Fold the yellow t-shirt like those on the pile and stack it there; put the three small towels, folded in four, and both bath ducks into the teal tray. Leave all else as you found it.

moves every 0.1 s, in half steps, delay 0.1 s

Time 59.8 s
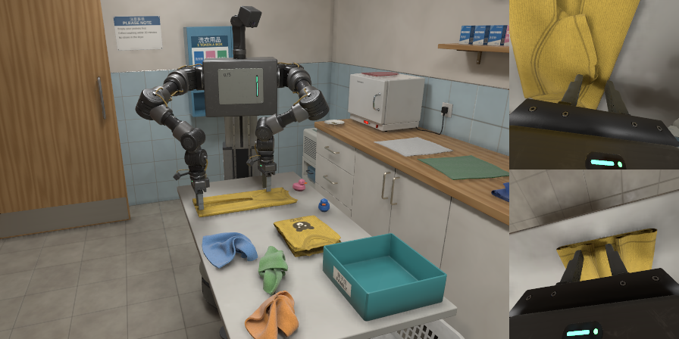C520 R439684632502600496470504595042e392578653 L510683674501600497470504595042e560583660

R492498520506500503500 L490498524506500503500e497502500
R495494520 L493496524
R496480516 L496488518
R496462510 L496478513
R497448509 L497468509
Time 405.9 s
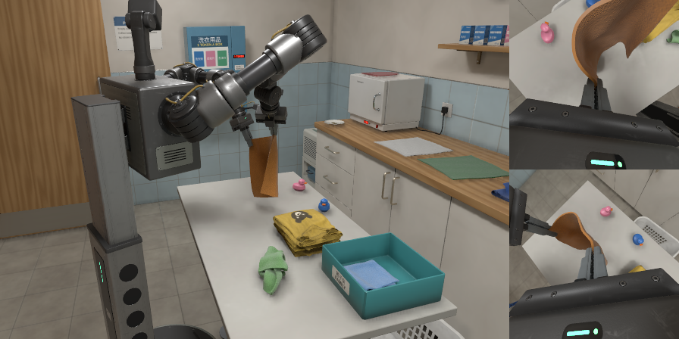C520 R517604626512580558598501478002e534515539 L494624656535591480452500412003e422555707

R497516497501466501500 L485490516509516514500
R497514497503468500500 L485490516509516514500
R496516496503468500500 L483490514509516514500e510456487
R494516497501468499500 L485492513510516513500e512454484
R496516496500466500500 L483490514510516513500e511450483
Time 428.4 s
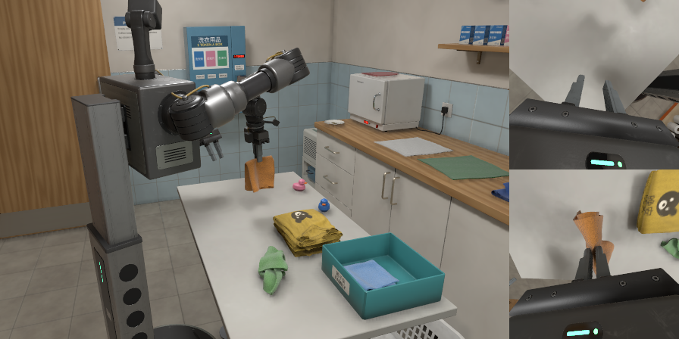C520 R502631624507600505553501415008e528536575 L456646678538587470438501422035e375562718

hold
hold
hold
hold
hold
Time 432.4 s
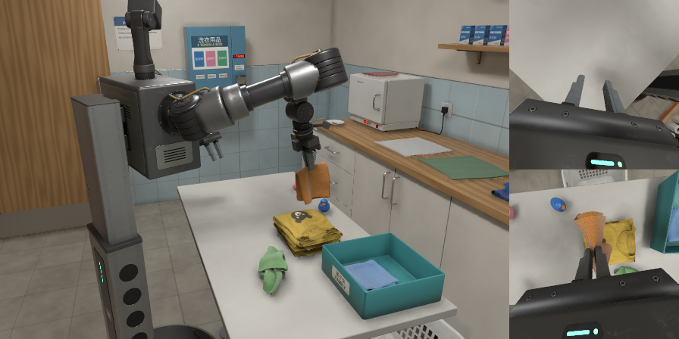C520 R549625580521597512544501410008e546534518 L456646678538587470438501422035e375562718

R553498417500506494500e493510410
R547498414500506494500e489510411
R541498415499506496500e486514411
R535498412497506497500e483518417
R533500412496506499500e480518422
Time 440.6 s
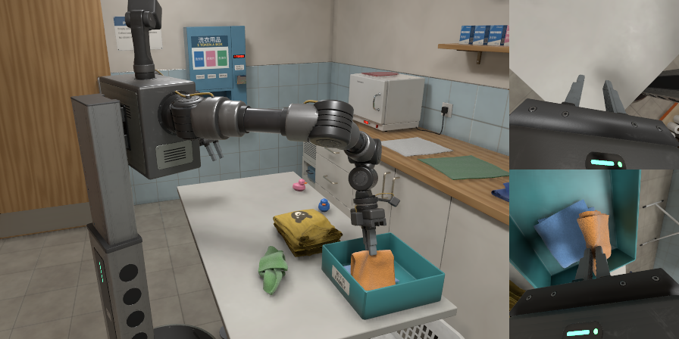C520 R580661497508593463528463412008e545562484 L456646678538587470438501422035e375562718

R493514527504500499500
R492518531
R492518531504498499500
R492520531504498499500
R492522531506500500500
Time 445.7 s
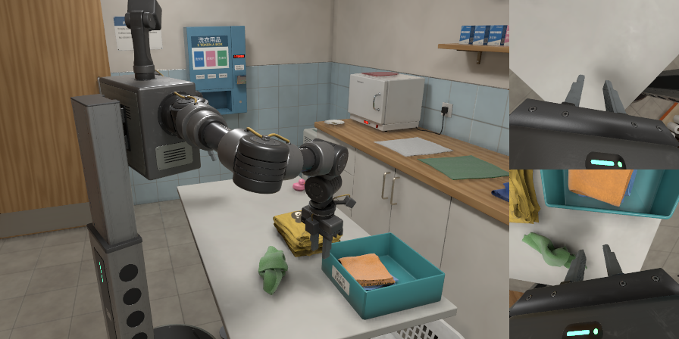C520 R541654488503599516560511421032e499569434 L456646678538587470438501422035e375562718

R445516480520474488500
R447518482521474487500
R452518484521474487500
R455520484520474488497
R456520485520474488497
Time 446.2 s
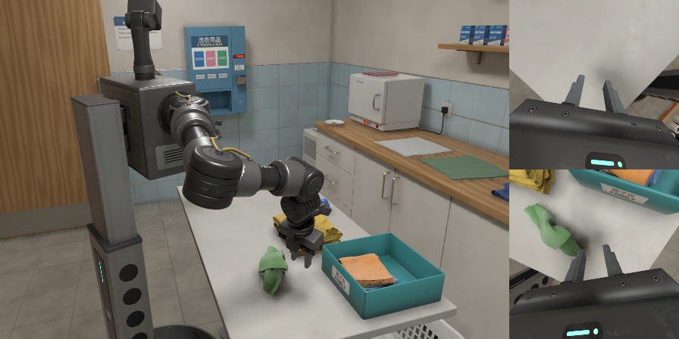C520 R529657483506595531575516436032e476573426 L456646678538587470438501422035e375562718

R457522486520472488497
R462524488521472487500e442522497
R465524491521474487500
R467524493521476487500
R467526496521478484500 L500500500
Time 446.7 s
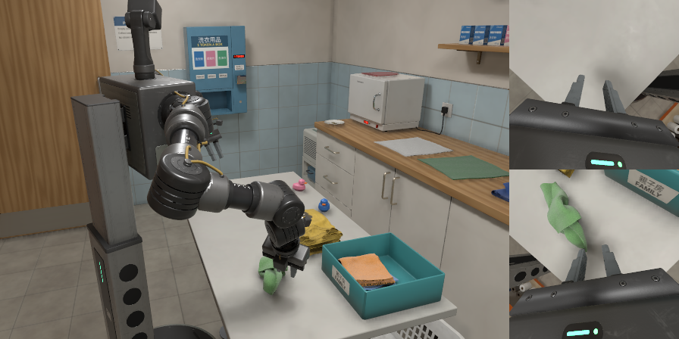C520 R518663480507587550590516460029e461577425 L456646678538587470438501422035e375562718

R472528498521480481500
R473530502522482480500
R476528502521484481500
R479526505521486484500
R485524504517488486500
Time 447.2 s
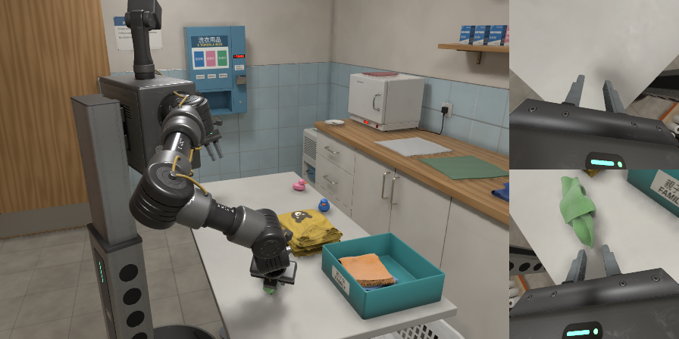C520 R511670480509575565597507478029e453582425 L456646678538587470438501422035e375562718

R487520504514490488500
R490516504510492493500e494522506
R493512504507494496500e494520506
R497506503504498496500e497510503
hold
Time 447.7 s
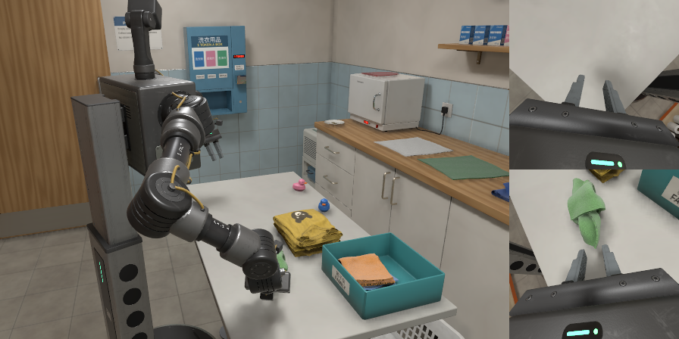C520 R508675481510567574599501486029e452587427 L456646678538587470438501422035e375562718

R499500499500500500500
hold
hold
R502504507
R502510513
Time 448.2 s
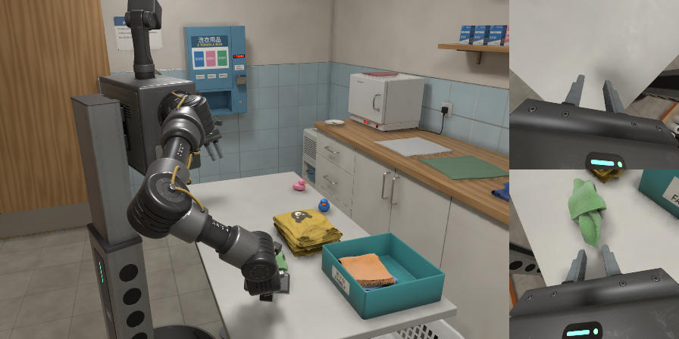C520 R508675481510566574599500487029e452587427 L456646678538587470438501422035e375562718

R506516520
R507522524
R507526527
R506526528500500500503
R506524528
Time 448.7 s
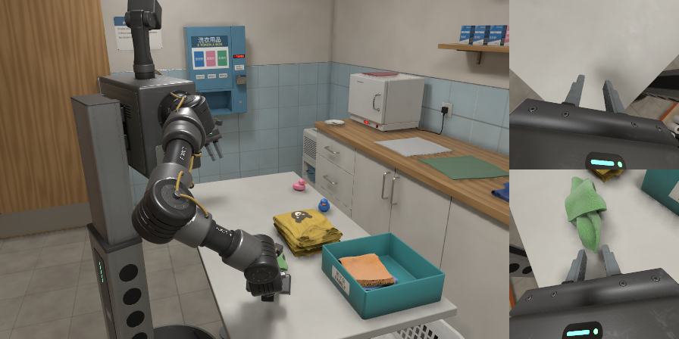C520 R509678485510566574599500487029e454591428 L456646678538587470438501422035e375562718

R506522528e502538513
R506518523e495542514
R503516517e492538514
Re496518507
hold
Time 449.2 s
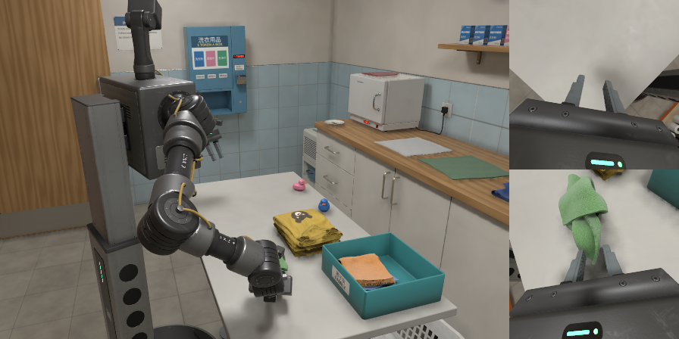C520 R510684491510566575599500487032e454600431 L456646678538587470438501422035e375562718

R500500500
R501500501500500500467
hold
R500500500
hold
hold
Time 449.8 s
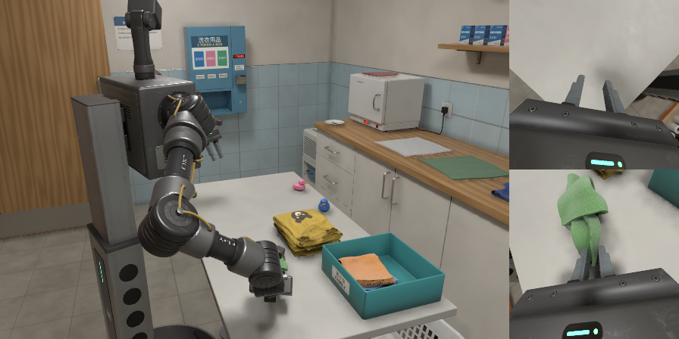C520 R510685492510566574599500487010e454600431 L456646678538587470438501422035e375562718

hold
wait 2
R500496497500500503500
R500492494497500506500
R503486491495502511500
R504482490495502514500
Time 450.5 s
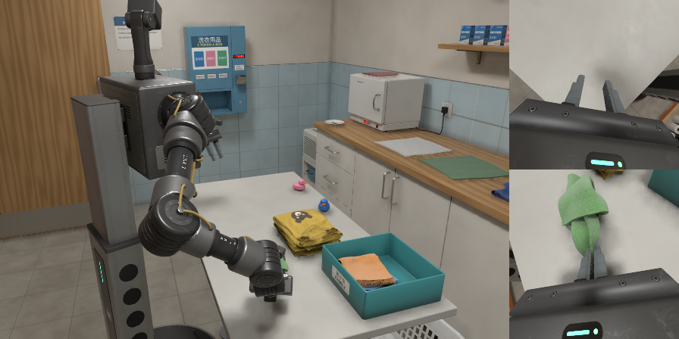C520 R510684491509567574599502487003e454600431 L456646678538587470438501422035e375562718

R505476486495502520500
R505470483493502521500
R508464480492502526500
R511458477491502530500e549462492
R515452473491502533500e558462495
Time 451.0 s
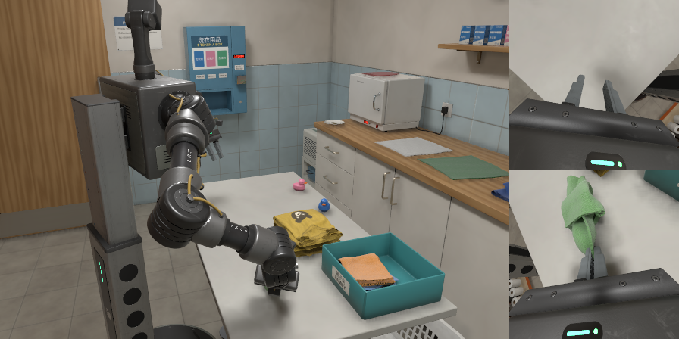C520 R512678488499571570597516484003e461593428 L456646678538587470438501422035e375562718

R518448470489502534500
R519442469488502536500
R521440467488504536500
R522438466488504536500e584426506
R524436464489504537500e591418513
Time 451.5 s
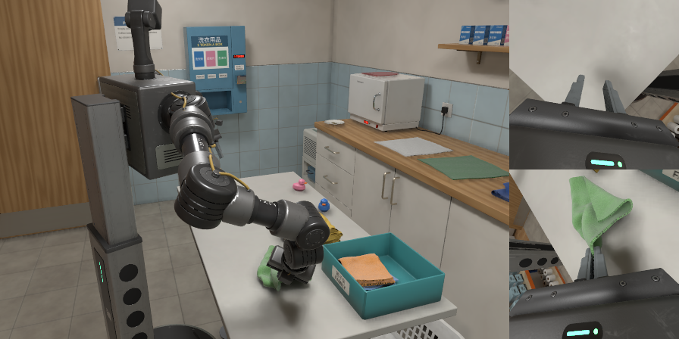C520 R516665480481575564589541479003e476581427 L456646678538587470438501422035e375562718

R525432466488502536500e588422521
R528432466489504531500e575438523
R535426461490508524500e560442522
R538426456492512517500e544446518
R538434458493514510500e530454515
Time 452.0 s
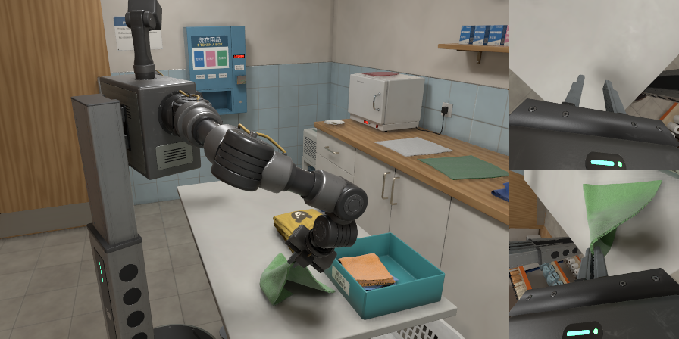C520 R522648471464573558574561471003e494564431 L456646678538587470438501422035e375562718

R532446464496512507500e527464515
R529452467497508506500e533464521
R529454470496508504500e533456524
R528456471494508506500e536454526
R528456474496508504500e539456529
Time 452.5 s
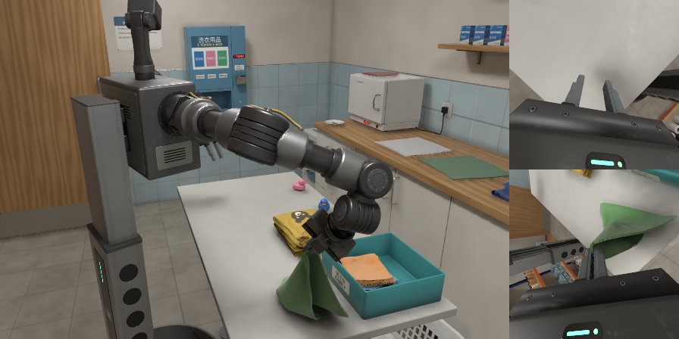C520 R530635463464573559567564462003e501554436 L456646677538587470438501422035e375562718

R527458476496508504500e539456532
R527458476496508504500e540456536
R528456477496508504500e543456542
R528454480496508504500e546452547
R529452481494510506500e543452550
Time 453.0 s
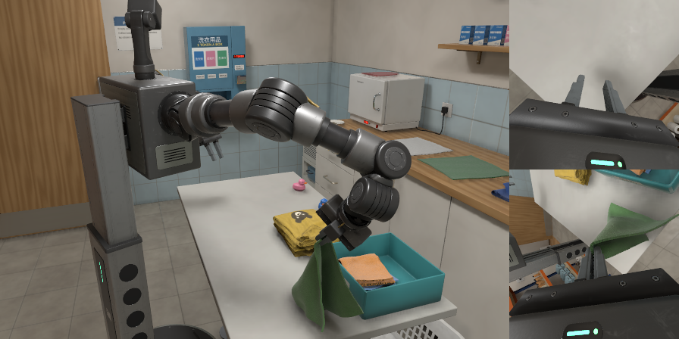C520 R537624457466573559562565455003e511543443 L456646677538587470438501422035e375562718

R531448485494512506500e530446546
R535438492496514504500e515446537
R538426504499518499500e492448517
R540424519500524489500
R537430531504526482500
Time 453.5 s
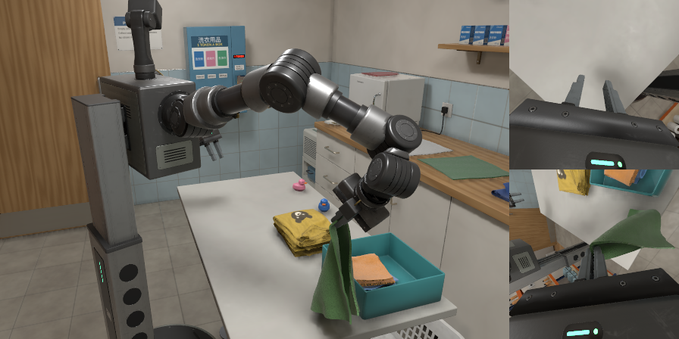C520 R546610454469574559555565447003e517530453 L456646678538587470438501422035e375562718

R529440539505524480500
R523448539505522483500e417522433
R520452545504520484500e417524439
R522450552504520484500e416526446
R521448562503522483500e420532450
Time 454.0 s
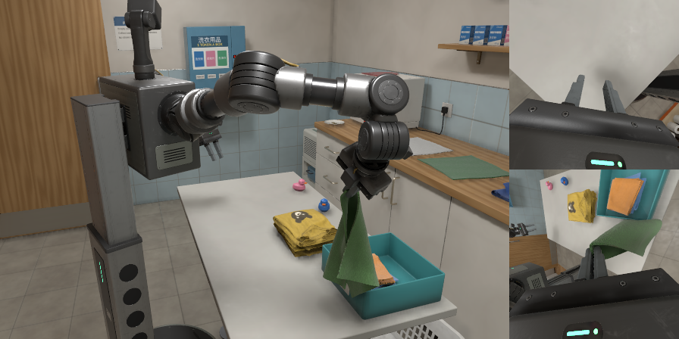C520 R553596463492575565552559439003e498531440 L456646677538587470438501422035e375562718

R518450565504522482500e430532460
R517452566504520482500e440534467
R514460561504516484500
R511466555504514487500
R509476545503512491500
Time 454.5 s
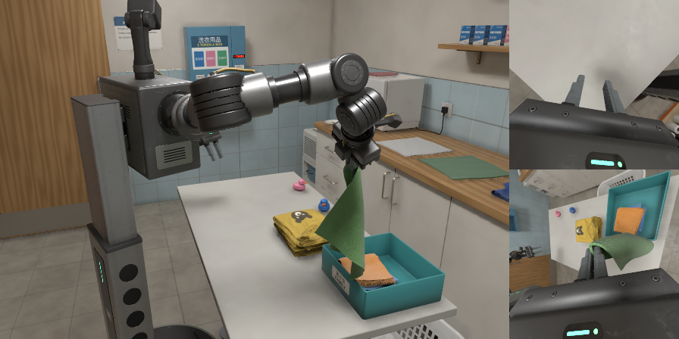C520 R557585478513573567550553431003e483539431 L456646678538587470438501422035e375562718

R505482535503508494500
R503490520501504496500
hold
R500500500
hold
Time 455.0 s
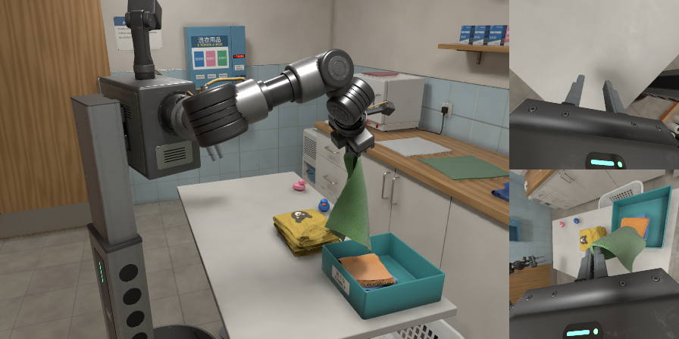C520 R559581485521571567548552429003e481543429 L456646678538587470438501422035e375562718

hold
hold
hold
hold
hold
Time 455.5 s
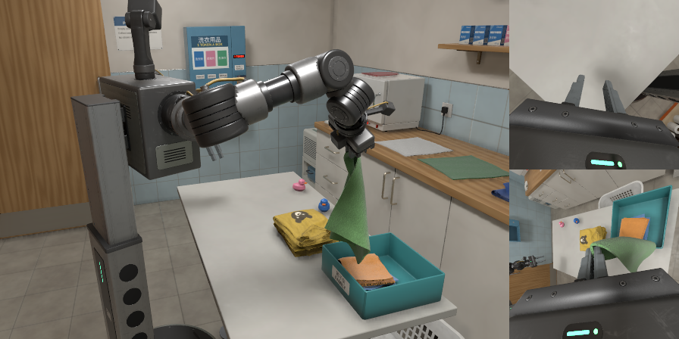C520 R559581485521571567548552429003e481543429 L456646678538587470438501422035e375562718

hold
hold
hold
hold
hold
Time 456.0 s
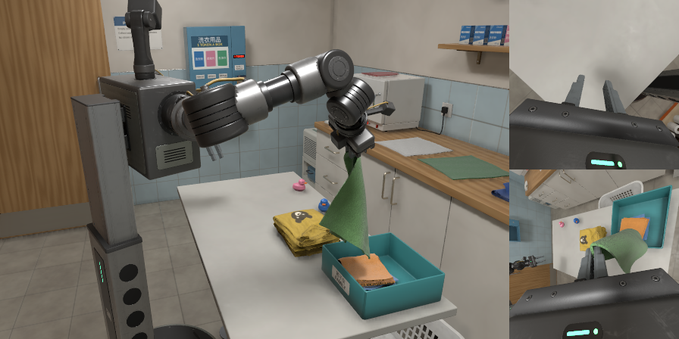C520 R559581485521571567548552429003e481543429 L456646678538587470438501422035e375562718

hold
hold
hold
hold
hold
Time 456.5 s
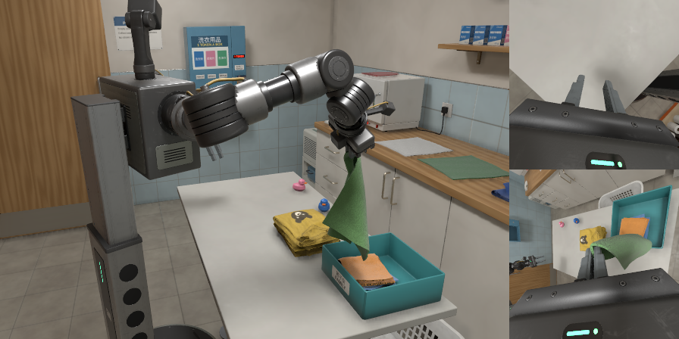C520 R559581485521571567548552429003e481543429 L456646678538587470438501422035e375562718

hold
hold
hold
hold
hold
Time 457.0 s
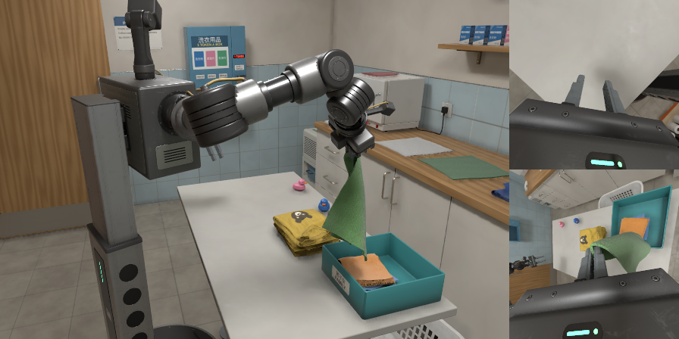C520 R559581485521571567548552429003e481543429 L456646678538587470438501422035e375562718

hold
hold
hold
hold
hold
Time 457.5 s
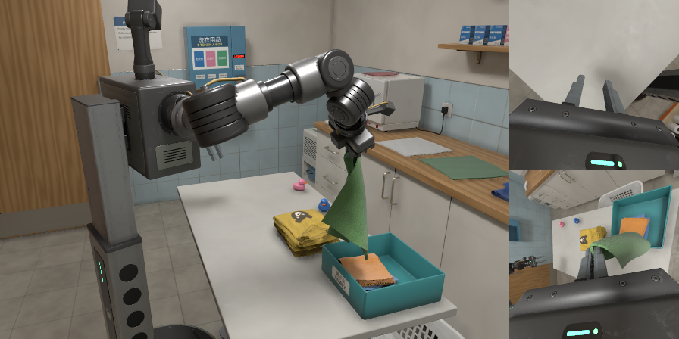C520 R559581485521571567548552429003e481543429 L456646678538587470438501422035e375562718

hold
hold
hold
hold
hold
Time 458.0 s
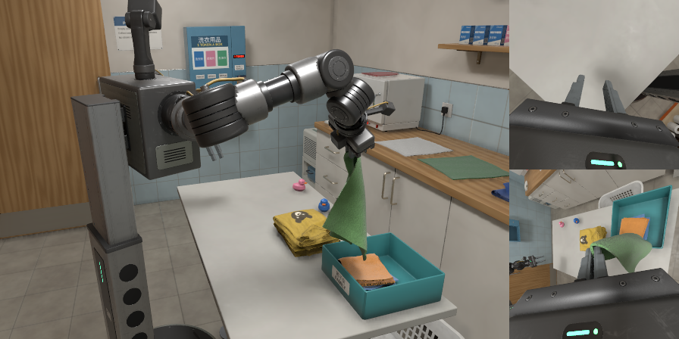C520 R559581485521571567548552429003e481543429 L456646678538587470438501422035e375562718

hold
hold
hold
hold
hold
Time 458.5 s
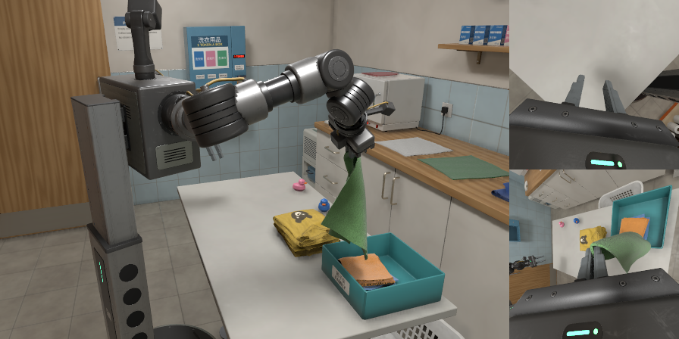C520 R559581485521571567548552429003e481543429 L456646678538587470438501422035e375562718

hold
hold
hold
hold
hold
